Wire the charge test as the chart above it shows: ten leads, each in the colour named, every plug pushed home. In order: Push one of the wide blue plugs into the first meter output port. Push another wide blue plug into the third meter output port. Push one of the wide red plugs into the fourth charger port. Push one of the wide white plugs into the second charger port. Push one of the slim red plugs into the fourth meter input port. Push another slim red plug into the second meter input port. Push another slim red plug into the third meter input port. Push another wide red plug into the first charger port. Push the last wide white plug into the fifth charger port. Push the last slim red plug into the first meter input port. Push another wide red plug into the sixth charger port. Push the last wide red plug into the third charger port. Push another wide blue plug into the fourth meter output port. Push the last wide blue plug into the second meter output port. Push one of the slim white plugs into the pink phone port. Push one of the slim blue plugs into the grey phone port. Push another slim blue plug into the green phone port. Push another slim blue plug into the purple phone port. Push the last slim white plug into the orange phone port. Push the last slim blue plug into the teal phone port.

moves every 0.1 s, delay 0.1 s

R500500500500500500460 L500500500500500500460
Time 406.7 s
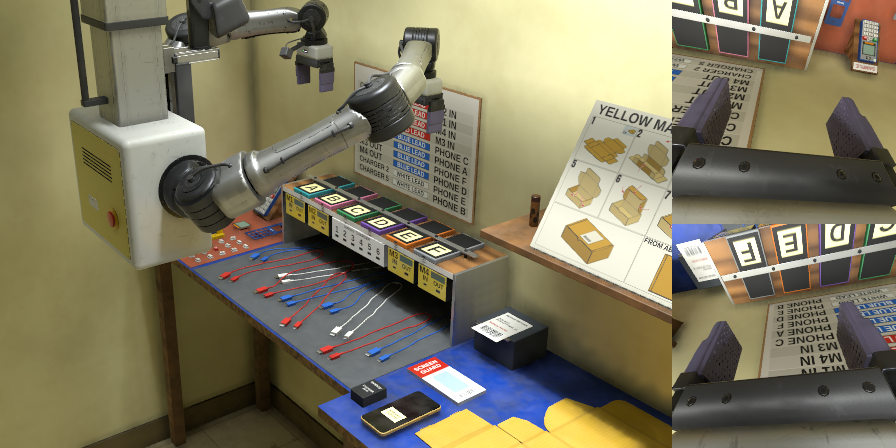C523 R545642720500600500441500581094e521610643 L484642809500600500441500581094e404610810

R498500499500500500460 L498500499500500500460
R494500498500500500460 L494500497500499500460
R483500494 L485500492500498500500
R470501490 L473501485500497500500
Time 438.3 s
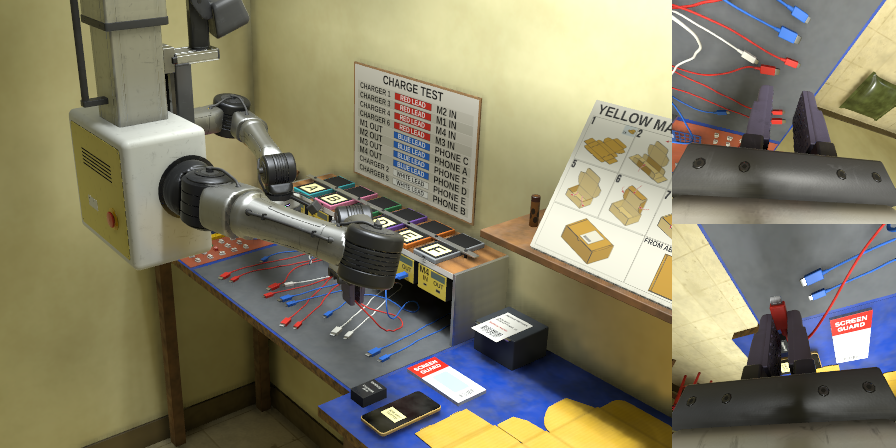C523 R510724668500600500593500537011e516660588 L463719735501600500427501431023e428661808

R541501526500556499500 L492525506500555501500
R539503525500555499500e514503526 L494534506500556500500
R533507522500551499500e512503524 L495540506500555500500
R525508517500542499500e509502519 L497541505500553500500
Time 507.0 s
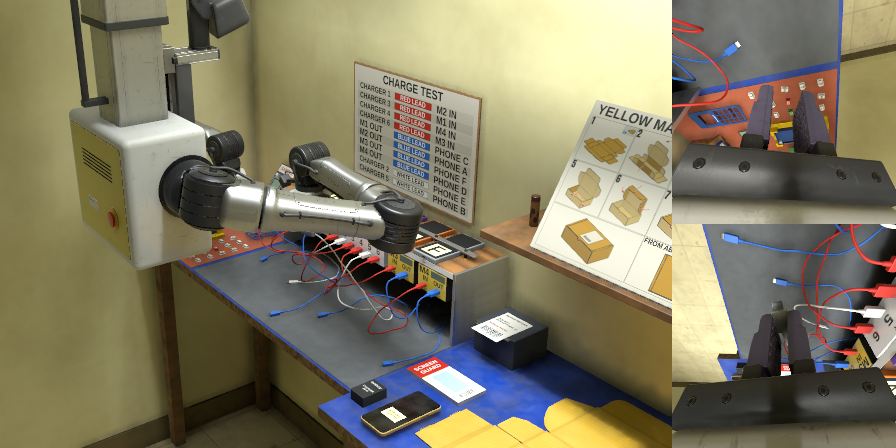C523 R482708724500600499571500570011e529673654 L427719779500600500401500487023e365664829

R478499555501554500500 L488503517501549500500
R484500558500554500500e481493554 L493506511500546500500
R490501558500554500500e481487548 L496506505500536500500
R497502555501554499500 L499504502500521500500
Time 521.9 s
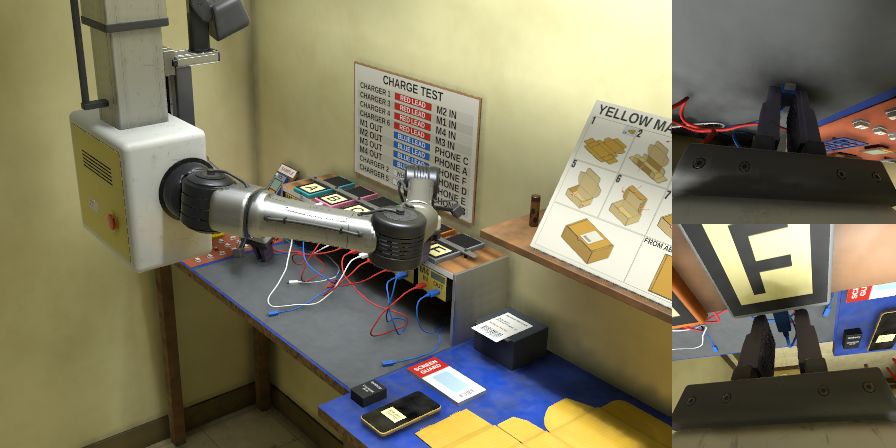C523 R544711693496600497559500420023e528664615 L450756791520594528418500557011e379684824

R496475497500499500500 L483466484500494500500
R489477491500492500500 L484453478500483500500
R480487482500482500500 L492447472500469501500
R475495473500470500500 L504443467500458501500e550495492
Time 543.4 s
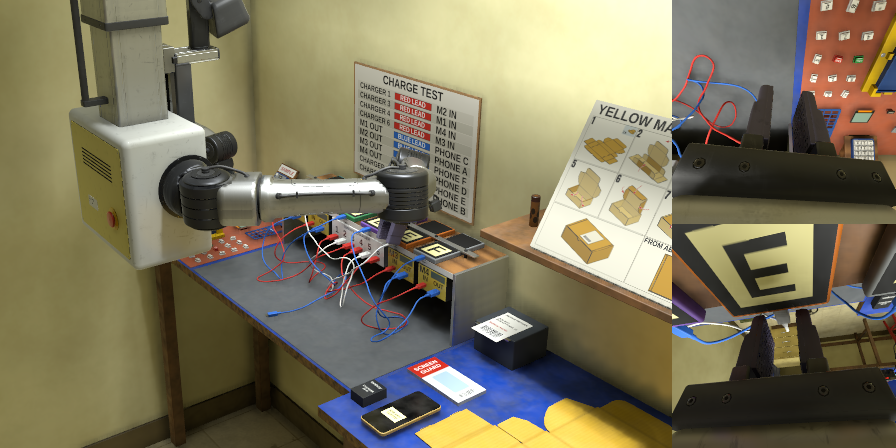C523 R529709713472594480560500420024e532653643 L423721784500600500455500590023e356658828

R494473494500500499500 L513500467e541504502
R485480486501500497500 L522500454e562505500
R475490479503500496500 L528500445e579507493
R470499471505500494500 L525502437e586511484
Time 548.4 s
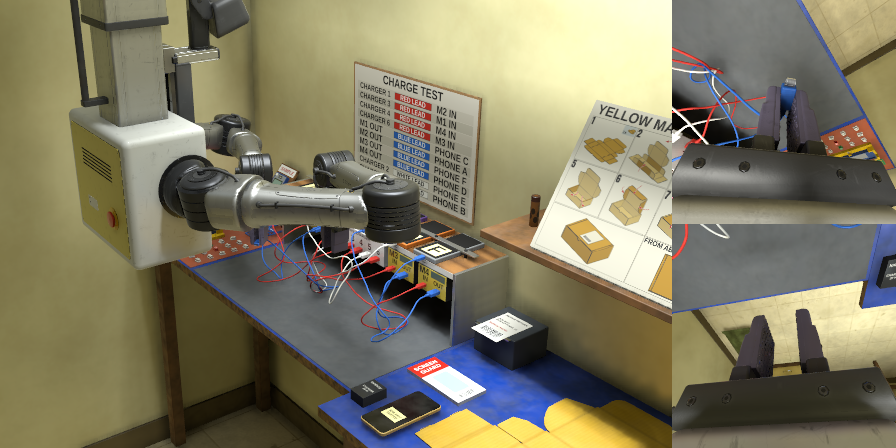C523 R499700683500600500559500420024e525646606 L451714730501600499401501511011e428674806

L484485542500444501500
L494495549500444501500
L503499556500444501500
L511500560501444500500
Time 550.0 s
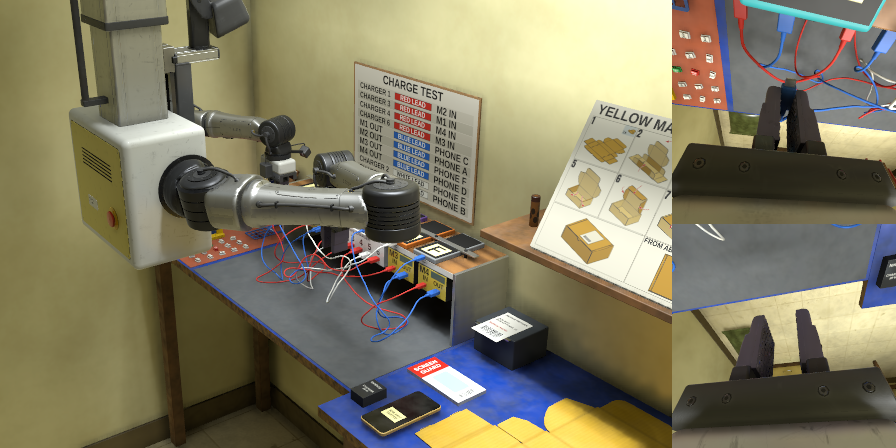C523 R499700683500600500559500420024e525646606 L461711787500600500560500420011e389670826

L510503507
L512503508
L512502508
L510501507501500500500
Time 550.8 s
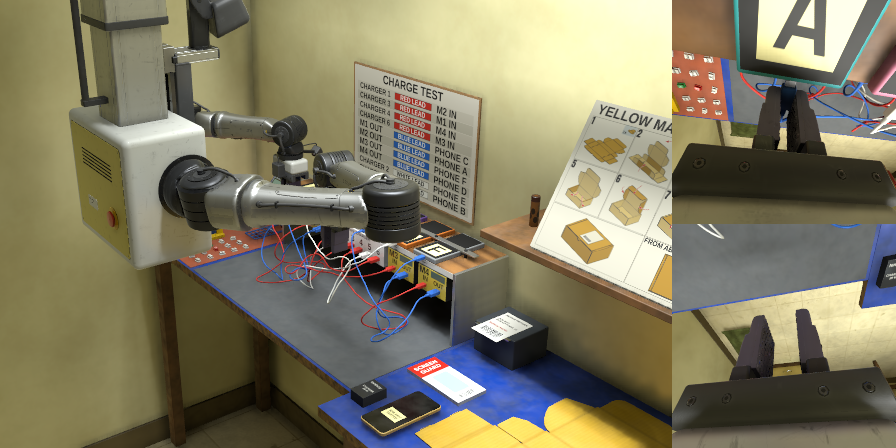C523 R499700683500600500559500420024e525646606 L468713793500600500560500420011e393670825

L506499505
L508498507
L510498508
L511497508
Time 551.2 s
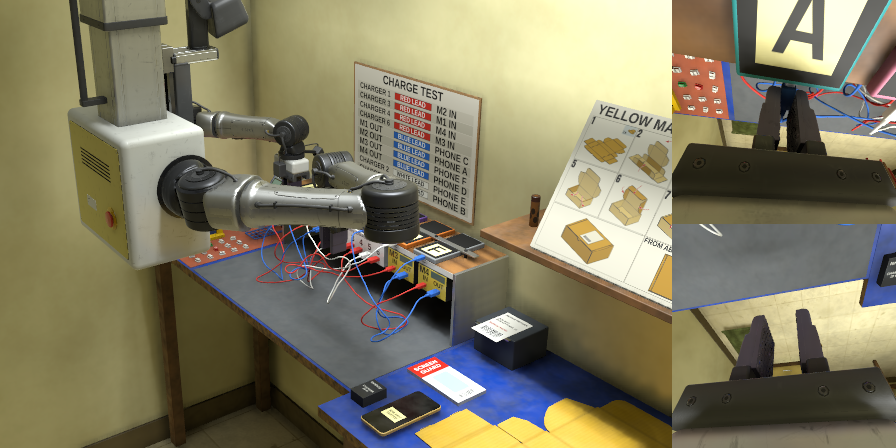C523 R498700682499600500559500420024e525646606 L468713793498600499559500419011e394670824

L510498508
hold
L507499506
L505500505
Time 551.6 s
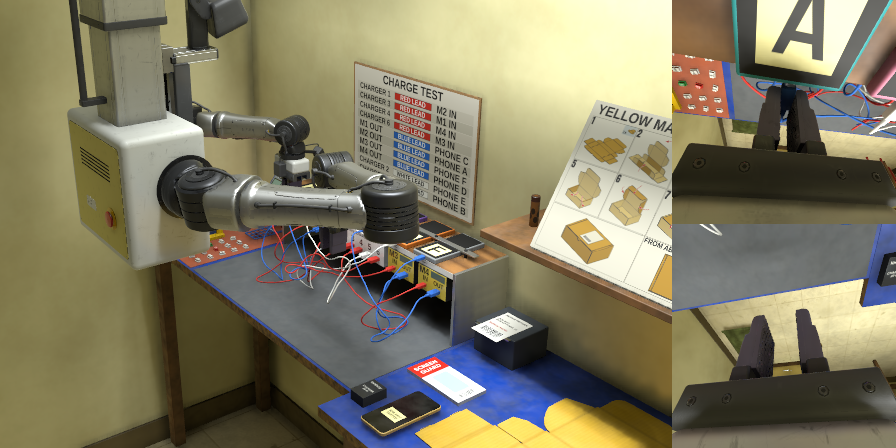C523 R498700682499600500559500420024e525646606 L469713793498600499559501419011e395670824

hold
L505499504
hold
hold
L500499501
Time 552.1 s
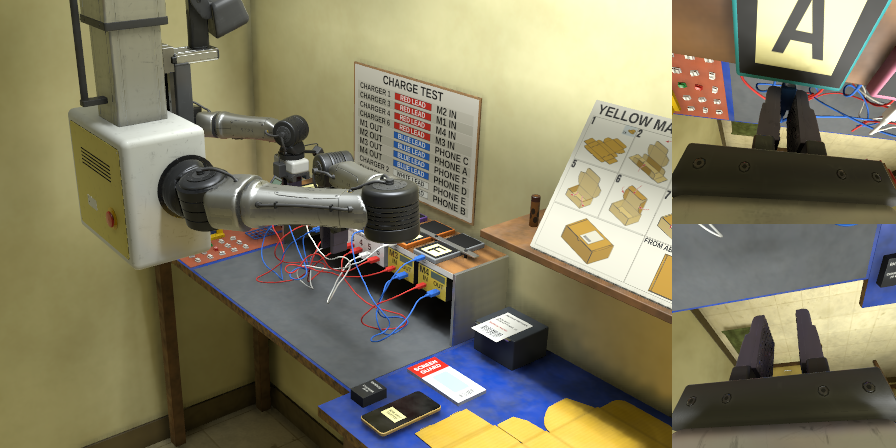C523 R498700682500600500559500420024e525646606 L469713793499600500559501420011e394670824

L496499497
L495499497
L497499498
L501499501
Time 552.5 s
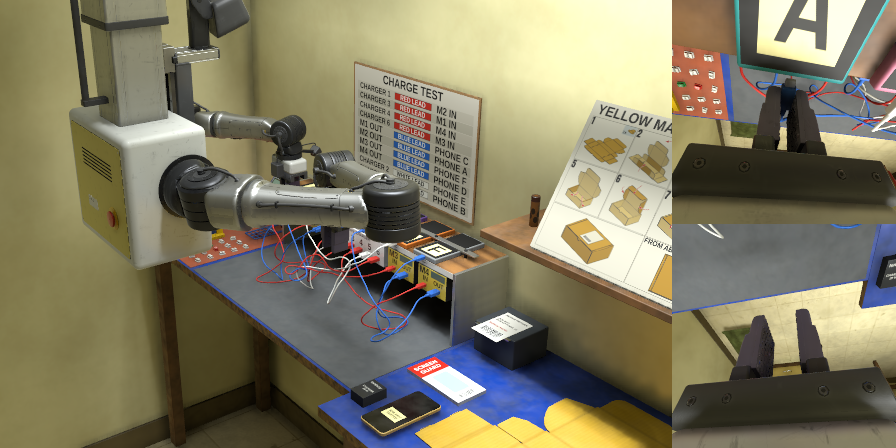C523 R499700683500600500559500420024e525646606 L467713792500600500560500420011e393671825

L505499503
L506500504
L505500504
L505499504
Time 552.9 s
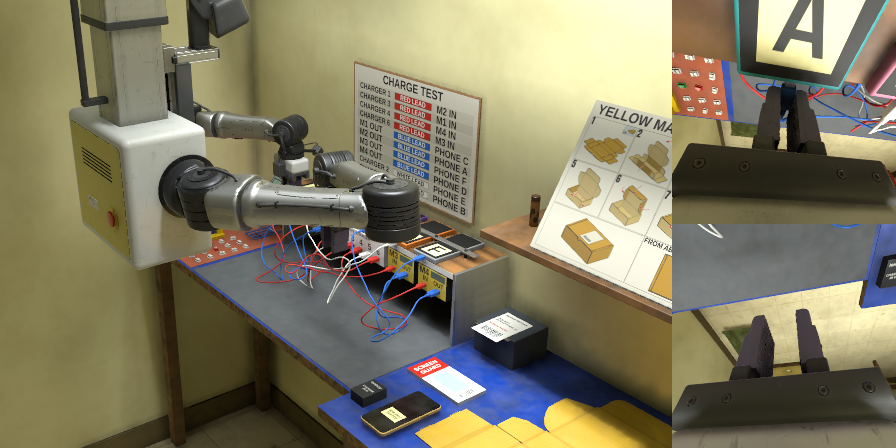C523 R498700682500600500559500420024e525646606 L469712793499600500559500420011e394670824

hold
hold
hold
hold
L506499504
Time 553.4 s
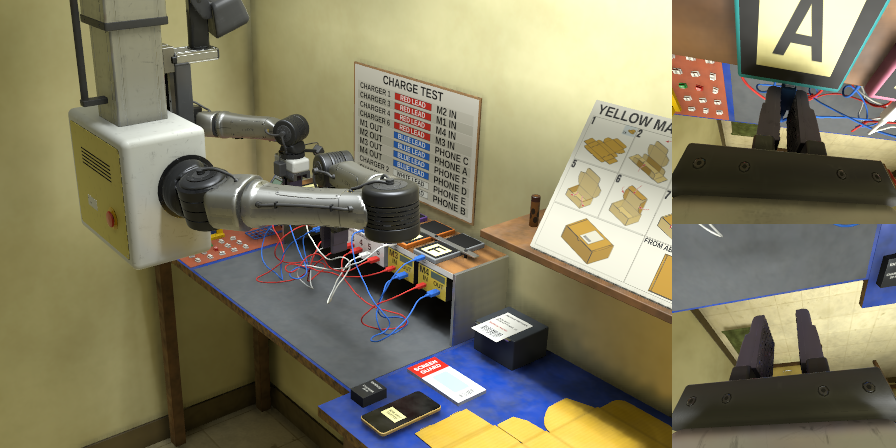C523 R498700682500600500559500420024e525646606 L469712793499600500559501420011e394670824

L508498505
L509497506
L508497506
hold
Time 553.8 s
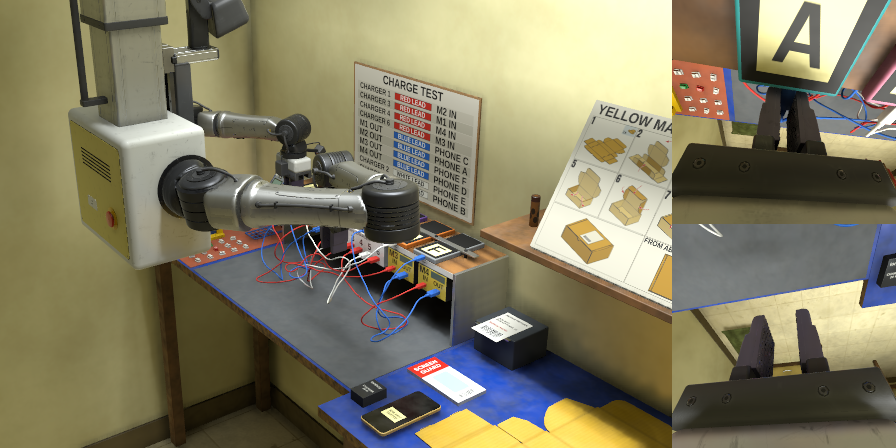C523 R498700682500600500559500420024e525646606 L470712794498600499559501420011e395670824

hold
L504498503
L502499501e499496501
L501499500
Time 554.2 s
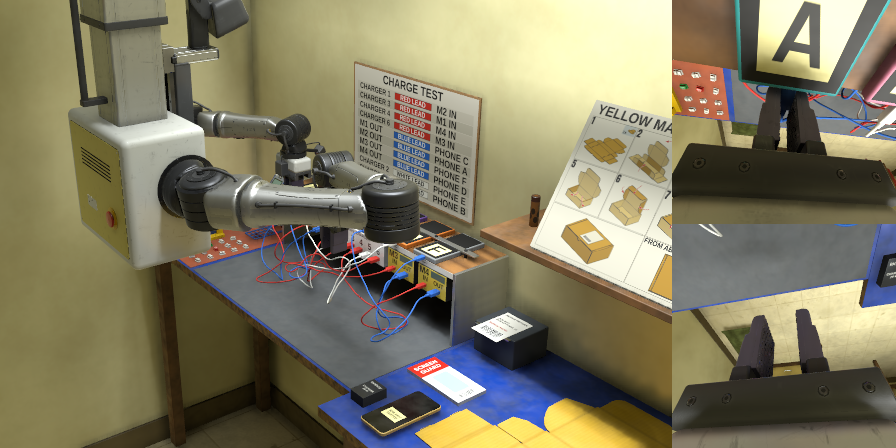C523 R498700682500600500559500420024e525646606 L470712794499600500560501420011e395670824

hold
hold
L500499500500500500514
hold
hold
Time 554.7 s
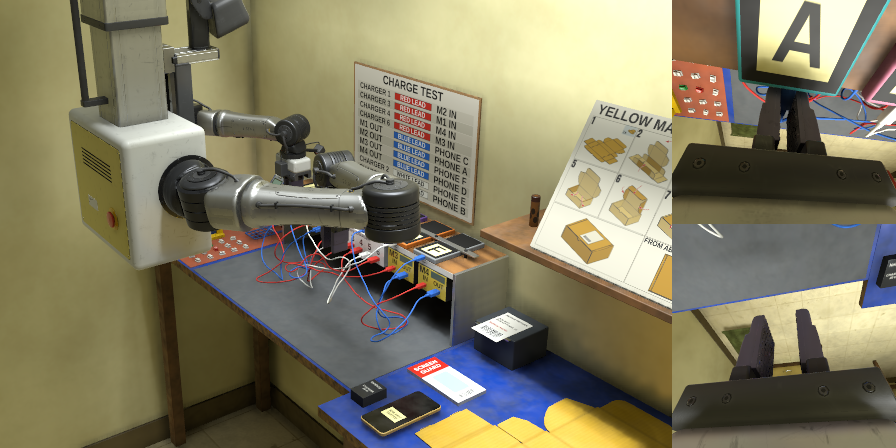C523 R499700683500600500559500420024e525646606 L470712794499600500560501420011e395669824

hold
hold
hold
L500497500
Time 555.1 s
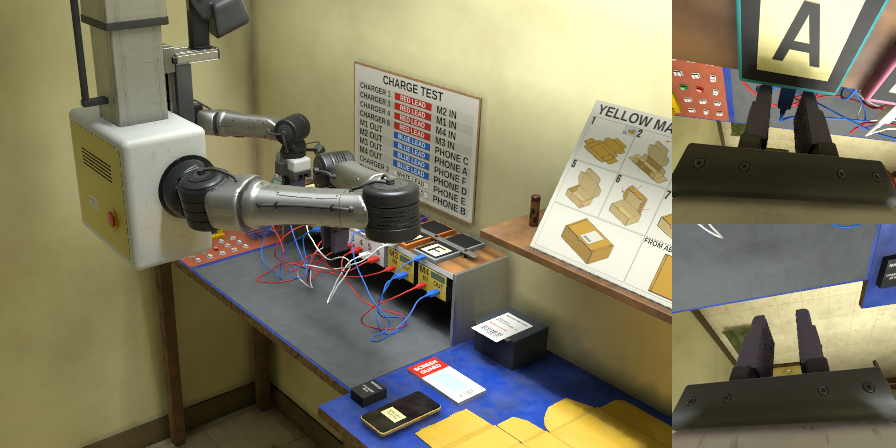C523 R499700683500600500559500420024e525646606 L470712794499600500560501420025e394669824

L500492500
L499482499
L496470497
L489467492
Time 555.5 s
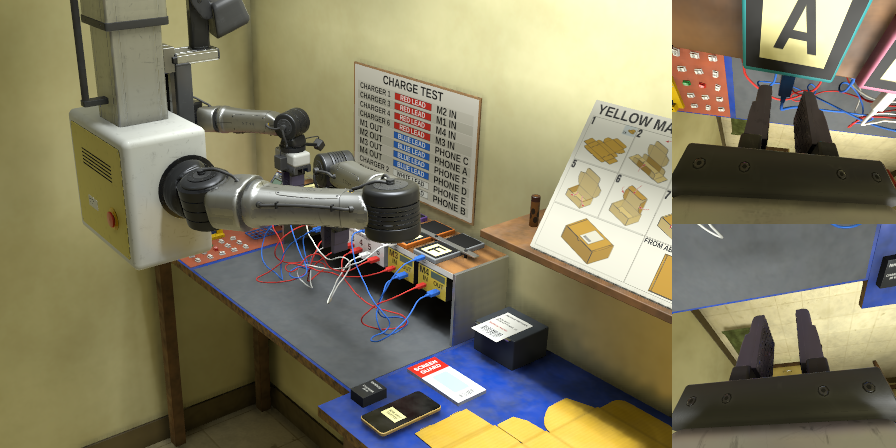C523 R499700683500600500559500420024e525646606 L469706793500600500560500420025e395668825

L478476485
L469487478
L465495474
L464500473
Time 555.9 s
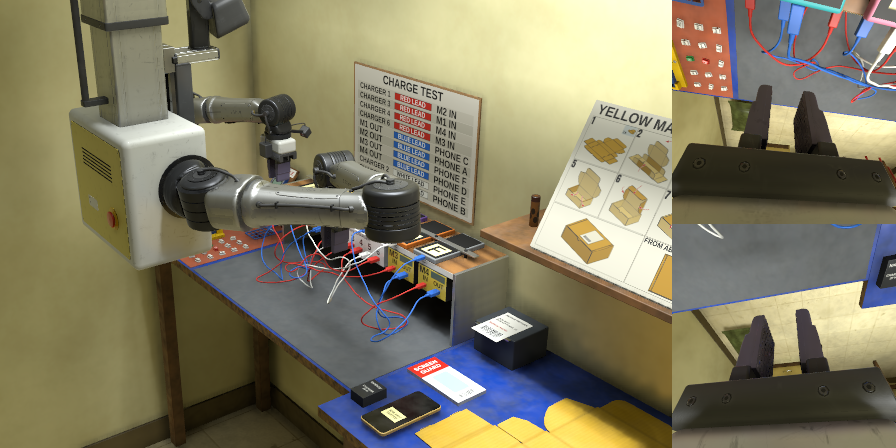C523 R499700683500600500559500420024e525646606 L459697786500600501560501420025e390663826

L463501473
L465501475
L472501480
L481500487
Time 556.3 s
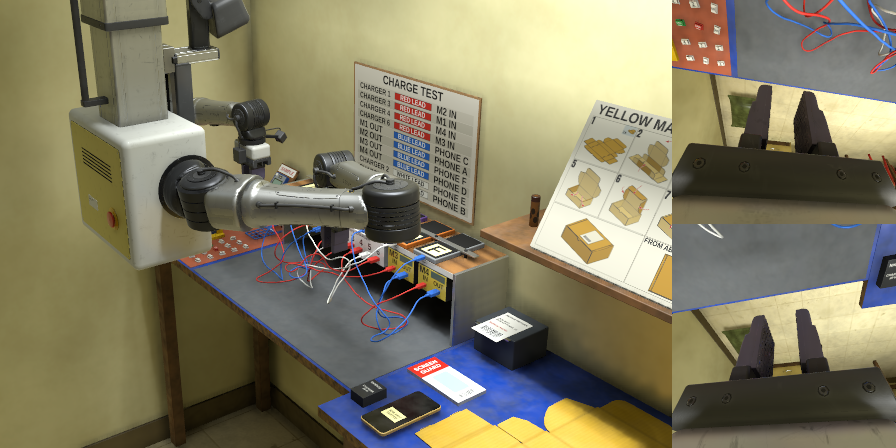C523 R499700683500600500559500420024e525646606 L444697775500600501560501420025e384664828

L491500493
Le499497501
hold
L500500500
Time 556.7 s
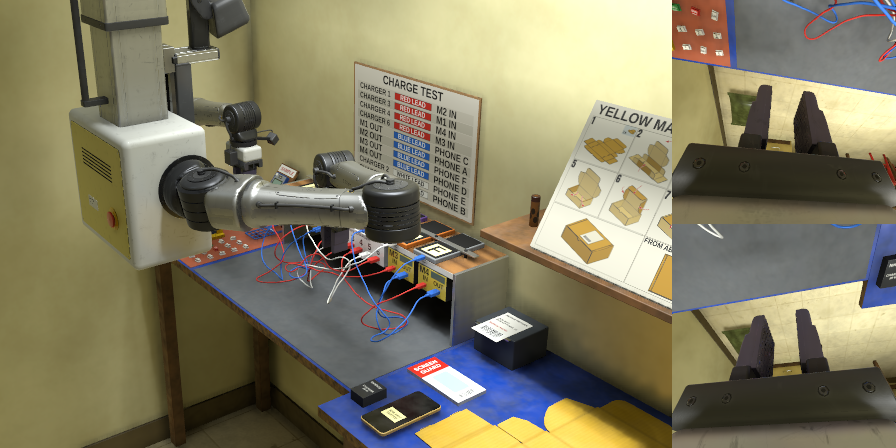C523 R499700683500600500559500420024e525646606 L440697772500600500560501420025e382663828

hold
hold
hold
hold
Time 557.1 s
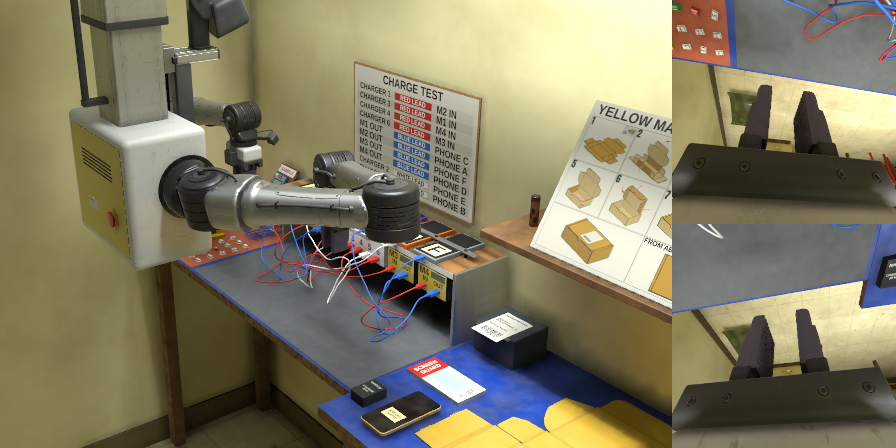C523 R499700683500600500559500420024e525646606 L440697772499600500560501420025e382663828

hold
hold
hold
hold
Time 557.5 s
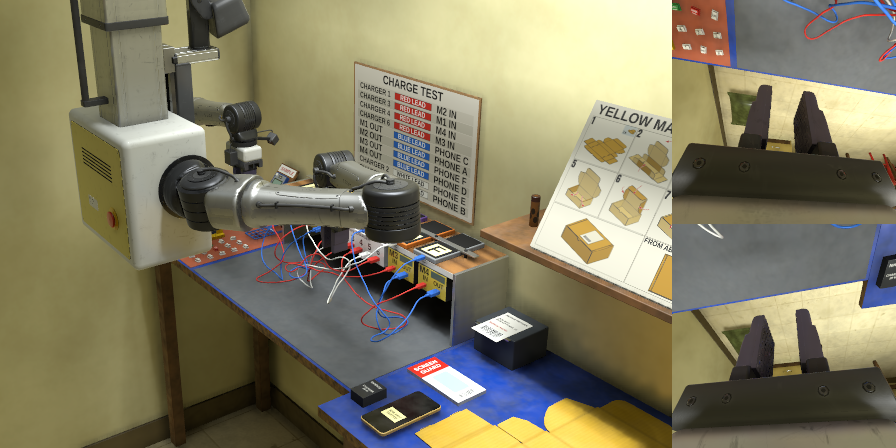C523 R499700683500600500559500420024e525646606 L440697772499600500560501420025e383663828

done
